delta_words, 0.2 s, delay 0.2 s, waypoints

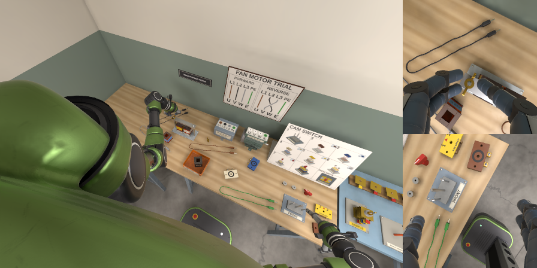R 501 786 -2, 23 97 12, 12 10 -99, 126, tips 0 -75 146, 12 74 147, -12 74 147. L -193 808 675, -2 93 38, 100 5 -6, 20, tips 0 19 145, 12 -18 147, -12 -18 147. Camera 983, 0 85 53, 100 0 0

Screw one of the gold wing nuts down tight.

R near 1 tipaway 0i500500500m500500500 L left 2 down 2 near 1 tipnear 6 ccw 26 tipright 5 close 1i500500500m500500500
